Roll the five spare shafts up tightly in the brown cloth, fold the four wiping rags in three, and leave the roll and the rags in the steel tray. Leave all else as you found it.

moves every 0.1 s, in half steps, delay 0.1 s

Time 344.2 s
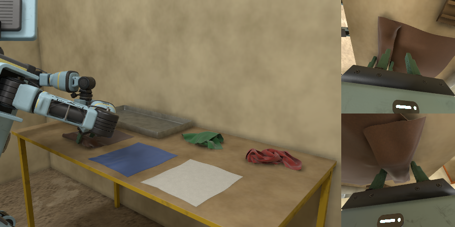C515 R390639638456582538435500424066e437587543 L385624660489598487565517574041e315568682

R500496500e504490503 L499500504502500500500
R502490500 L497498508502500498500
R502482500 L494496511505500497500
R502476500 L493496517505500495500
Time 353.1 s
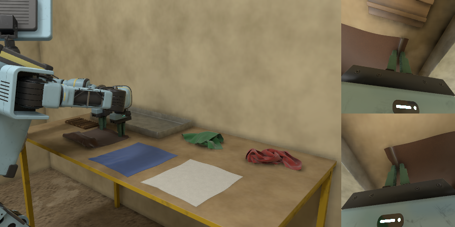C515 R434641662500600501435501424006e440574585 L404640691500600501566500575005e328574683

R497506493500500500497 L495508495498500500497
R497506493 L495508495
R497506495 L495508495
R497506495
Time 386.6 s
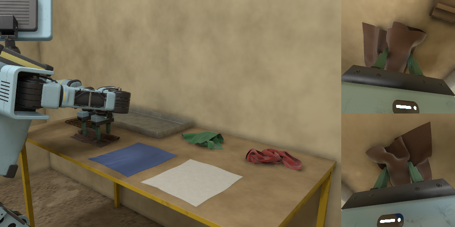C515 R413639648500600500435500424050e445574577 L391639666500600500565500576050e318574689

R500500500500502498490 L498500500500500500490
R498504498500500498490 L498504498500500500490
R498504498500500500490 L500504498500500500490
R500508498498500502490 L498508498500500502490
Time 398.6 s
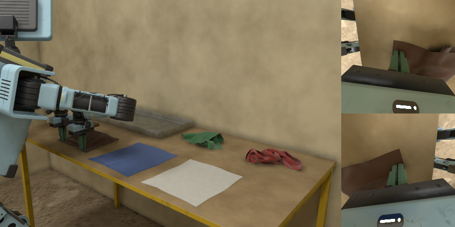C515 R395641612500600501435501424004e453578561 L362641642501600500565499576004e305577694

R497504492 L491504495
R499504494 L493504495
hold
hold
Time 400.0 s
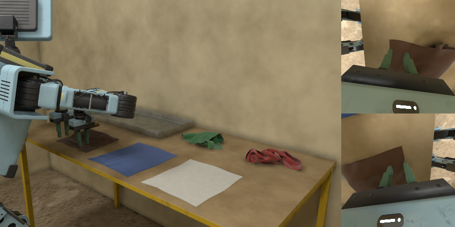C515 R397634616500600500435500424038e453574563 L364634645500600500565500576038e306572694

R522478544500500500522 L534478529500500500521
R522478544 L534478529
R522478542500500500521 L534478529500500500522
R522478544 L534478529
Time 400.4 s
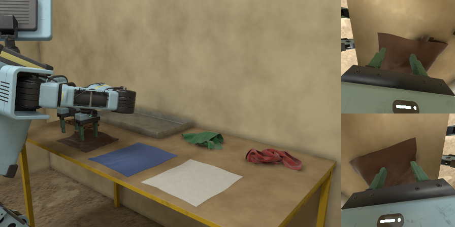C515 R401630624500600500435500424067e452571566 L371630650499600500565500576066e308570694

R522480544500500500519 L534478531500500498520
R522480542 L532480529
R519480537500500500508 L530480527500500500507
R514486528 L523486520
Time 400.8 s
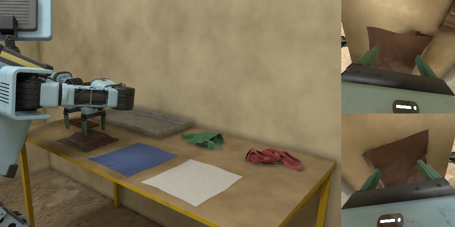C515 R406625633500600500435500424100e451568570 L378625657500600500565500576100e311567694

R509492520 L514490512
R505496509 L505496507
hold
R500500500
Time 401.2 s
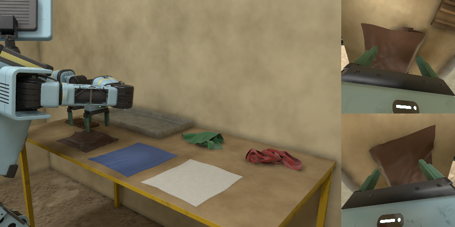C515 R408623638500600500435500424107e450567572 L382623660500600500565500576106e312566693

hold
L502502500
R501504504 L504506503
R505512509 L507510505
R508520515 L513518508e508502497
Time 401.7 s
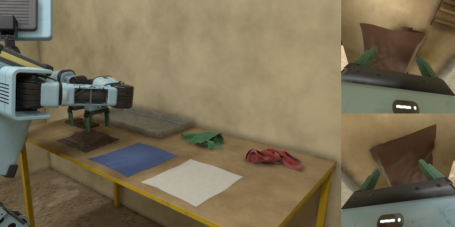C515 R408623639500600500435500424107e450567572 L382623660500600500565500576106e313566693

R511528522e492506513 L521528511
R510532526 L524532516
R512530526 L522532515
R509532520 L518530513
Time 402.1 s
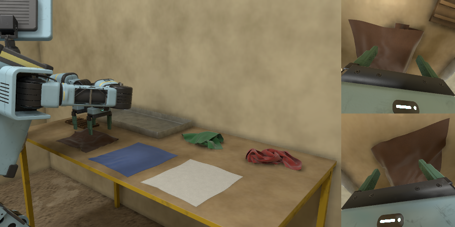C515 R411629643500600500435500424107e448569575 L387629663499600500565500576106e315568692

R508526515 L515526508
R505522509 L507522505
R501520504 L502520502
R500518502 L502518500
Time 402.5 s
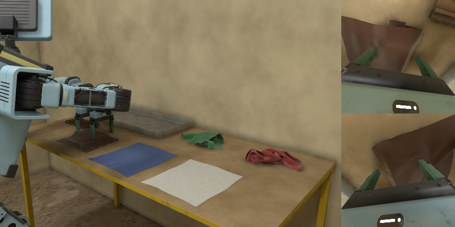C515 R412635646500600500435500424107e446572577 L389635665499600500565500576106e317571690

R500518500 L500518500
R500518500 L500518500
R500516500 L500516500
R500512500 L500512500
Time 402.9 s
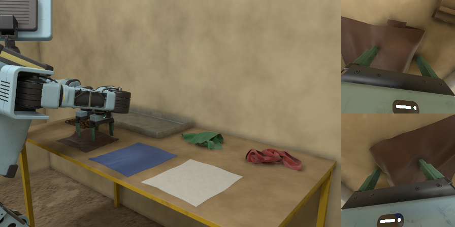C515 R412639646500600500435500424107e446574577 L389638665500600500565500576106e317573690

R500508500 L500508500
L500504500
hold
hold
R500500500500500500497
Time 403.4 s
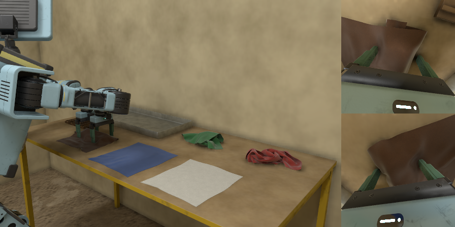C515 R412640646500600500435500424107e446575577 L389640665500600500565500576106e317574690

hold
R500500500500500500496 L500500500500500500494
hold
hold
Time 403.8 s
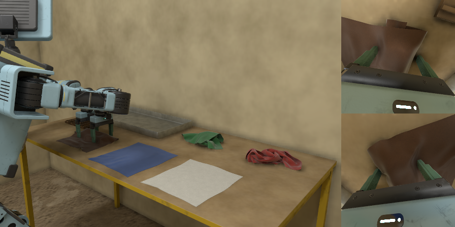C515 R412640646500600500435500424100e446575577 L389640665500600500565500576100e317574690

hold
R500500500500500500496 L500500500500500500496
hold
hold
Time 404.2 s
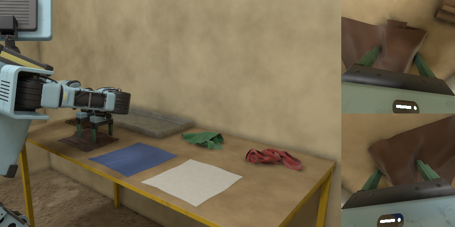C515 R412640646500600500435500424096e446575577 L389640665500600500565500576096e317574690

hold
R500500500500500500494 L500500500500500500496
hold
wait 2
R500500500500500500497 L500500500500500500496
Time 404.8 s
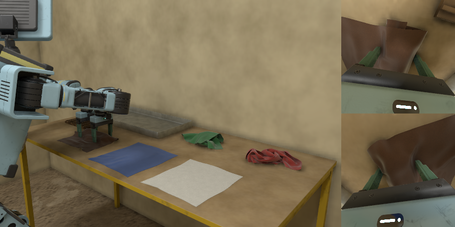C515 R412640646500600500435500424090e446575577 L389640665500600500565500576092e317574690

hold
R500500500500500500495 L500500500500500500493
hold
hold
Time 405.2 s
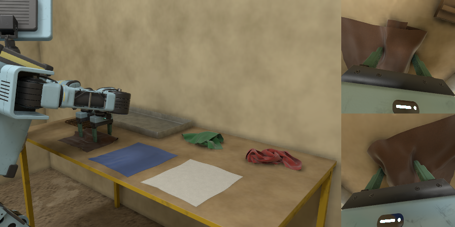C515 R412640646500600500435500424082e446575577 L389640665500600500565500576081e317574690

hold
R500500500500500500496 L500500500500500500497
hold
R500500500500500500497 L500500500500500500497
hold
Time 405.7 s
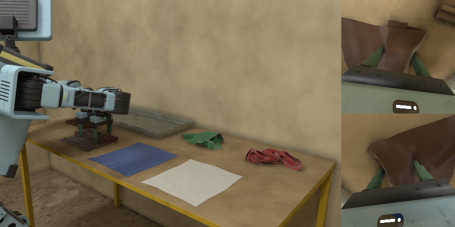C515 R412640646500600500435500424075e446575577 L389640665500600500565500576075e317574690

hold
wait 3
R498500498500500500497 L498502498500500500497
hold
R498500498500500500497 L498500498500500500496
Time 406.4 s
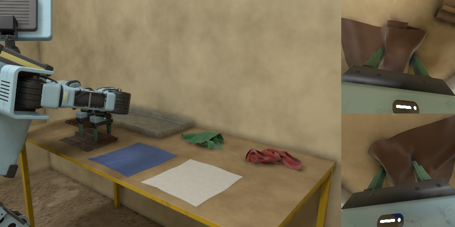C515 R412640646500600500435500424072e446575577 L389640664500600500565500576073e317574690

R498500498 L498500498
R498500498500500500496 L496502497500500500497
R496500497
R498500498500500500494 L496502497500502500494
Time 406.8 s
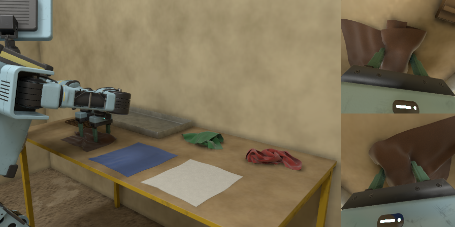C515 R411640646500600500435500424068e446575576 L389640664500600500565500576068e317574690

hold
R498500500 L497502495
R498500498500502500490 L497502495500500502490
R498500498 L497502495
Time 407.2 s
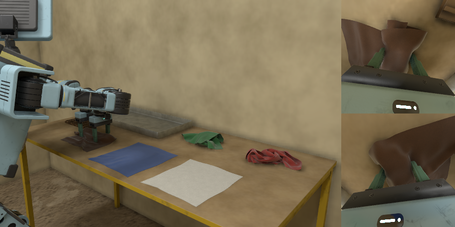C515 R411640645500600500435499424067e446575576 L388640664500600500565500576067e317574690

hold
R498500498 L497502495
hold
R498500498 L497502495
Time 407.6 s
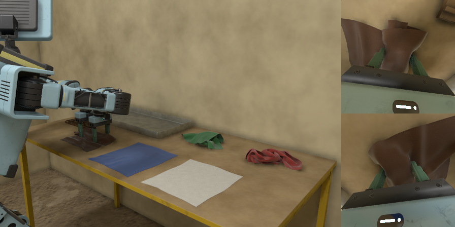C515 R411640645499600500435499424067e446575576 L388640663500600500565500576067e317574690

R498500498 L497502495
L497502495
R498500498 L497502495
L497502495
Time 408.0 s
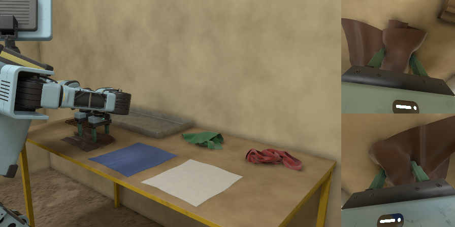C515 R410640644499600500435499424067e446575576 L388640663500600500565500576067e317574690

hold
hold
R500502500500500498490 L498502500496500501490
hold
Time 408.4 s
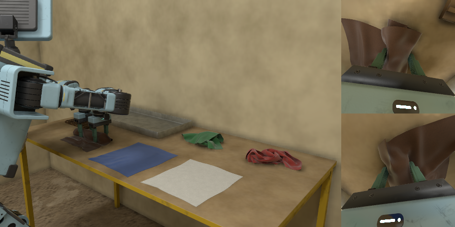C515 R410640644499600499434499425058e446575576 L387640662500600501565499576058e316574690

R498500500
L498500498
hold
hold
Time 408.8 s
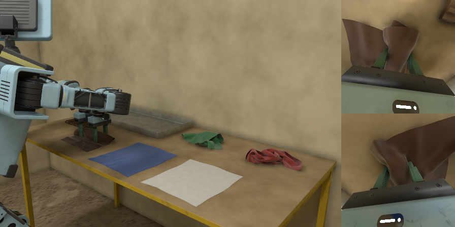C515 R410640644500600499435500424051e446575576 L387640662500600500565500576051e316575690

hold
hold
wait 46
R500500500502500500496
R500500500502500500509
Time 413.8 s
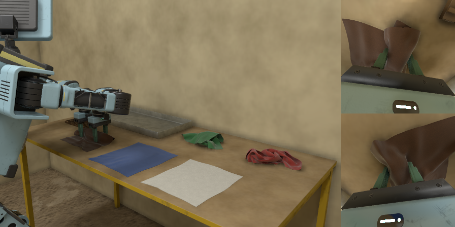C515 R410640644500600499435500424051e446575576 L387640662500600500565500576051e316575690

R500500500500500500510
hold
R500500500500502500490
hold
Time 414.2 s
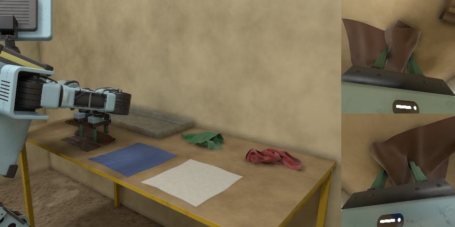C515 R410640644500600500435500424061e446575576 L387640662500600500565500576051e316575690

R500500500500500500500
hold
L500500500500500500503
hold
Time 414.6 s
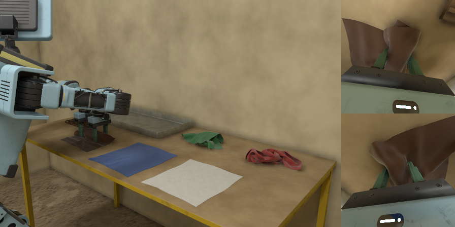C515 R410640644500600500435500424052e446575576 L387640662500600500565500576051e316575690

R500500500500500500504
L500500500
R500500500500500500504 L500500500500502500504
hold
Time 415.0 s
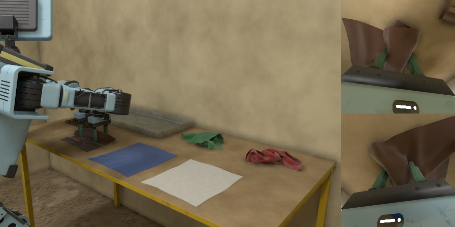C515 R410640644500600500435500424056e446575576 L387640662500600500565500576054e316575690

L500500500500500500500
R500498500 L500496500
R500492500500500500504 L500492500500500500504
R500484500 L500486500
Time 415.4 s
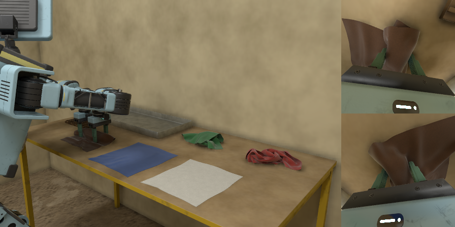C515 R410640644500600500435500424058e446575576 L387640662500600500566500576058e316575690

R500478500 L500478500
R500472500 L500472500
R500470500500500500503 L500468500500500500503
R500470500e504478501 L500468500e501478504
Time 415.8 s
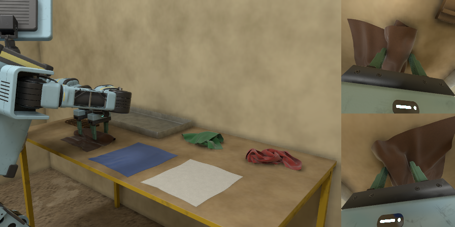C515 R410636644500600500435500424062e447573576 L387635662500600500566500575062e316573691

R500470498 L498470498500500500497e501478504
R496474487 L491476493
R491482476500500500492 L484484488500500500493
R487492464 L474492482
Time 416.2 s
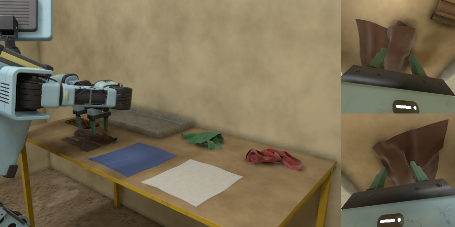C515 R410629643500600500435500424065e448570575 L386629662500600500566500575062e315569692

R483500453500502500489 L465498475500500500494
R482502447 L462502472
R482502447498500500494 L462502472500500502494
R482502447 L462504472
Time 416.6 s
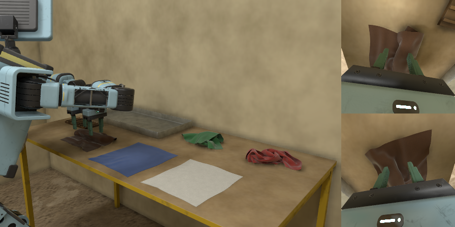C515 R406628634500600501434501425051e451570569 L380628657501600500566499575051e312569693

R480504446500500502496 L462504470500500500496
R483506451500500502500e510500473 L463506474
R484510459 L469508477
R490516472 L480516485
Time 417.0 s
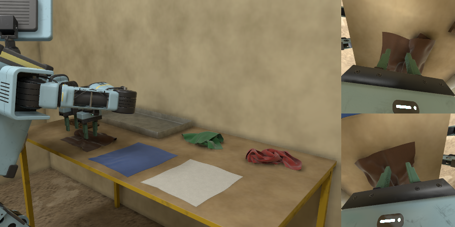C515 R402629622500600500434500424041e453571563 L371629651501600501565499576041e308570694

R494526485 L491526493
R499528496 L496530497
R500528500 L498528500e500508498
R500524500 L500522500
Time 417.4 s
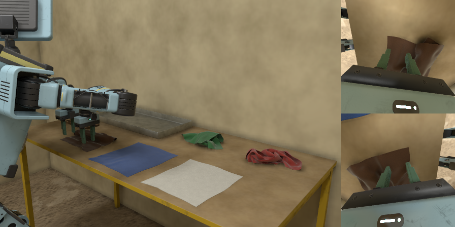C515 R401634618500600500434500424041e454573561 L369634649500600500565500576041e307573694

R500516500 L500516500
R500508500 L500510500
hold
hold
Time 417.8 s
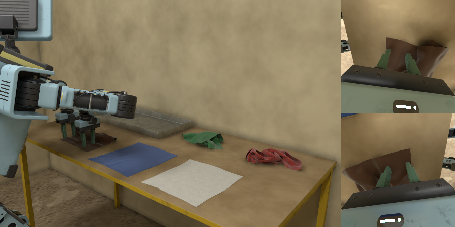C515 R401638618500600500434500424041e453575561 L368637649500600500566500576041e307574694

R498502498 L500502500
R499506496 L498506498
R497510495 L496512497
R497512495 L498512498
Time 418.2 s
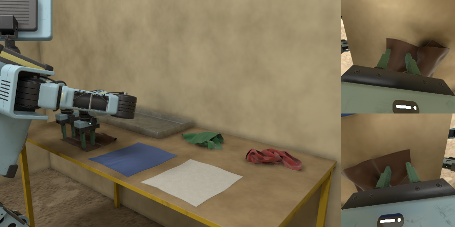C515 R401639618500600500434500424041e453575561 L368638648500600500565500576041e307574694

R496512497 L498512498
R498510498 L500510498
R500508500 L500508500
R500506500
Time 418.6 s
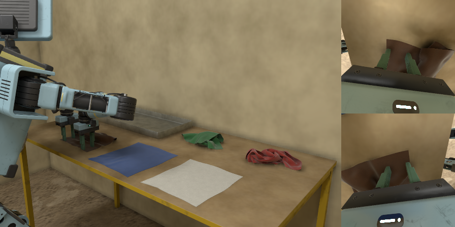C515 R400641617500600500435500424041e453577561 L368641648500600500565500576041e307576694

hold
L500506500
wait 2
R500504500500500500496 L500504500500500500496
hold
R500504500500500500490 L500504500500500500490
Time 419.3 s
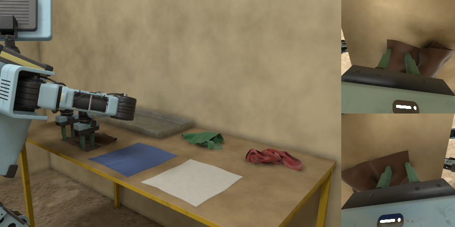C515 R400641617500600500435500424037e453577561 L368641648500600500566500576037e307576694

hold
R502504500500500500505 L500504502500500500505
hold
hold
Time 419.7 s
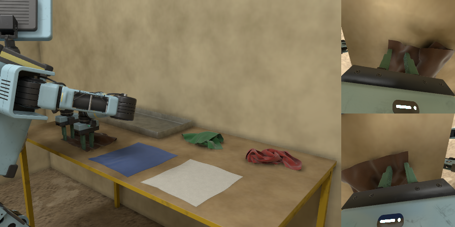C515 R400641617499600500435500424034e453577561 L368641648500600500566500576034e307576693

hold
R500504500500500498493 L500506500500500500493
hold
R500504500500500500490 L500504500500500500490
hold
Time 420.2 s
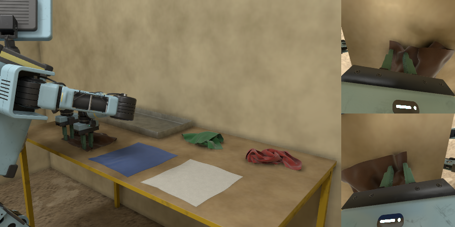C515 R400641617500600500435500424020e453577561 L368641648500600500566500576020e307576693

R502504500500500500505 L500506502500500500505
hold
hold
hold
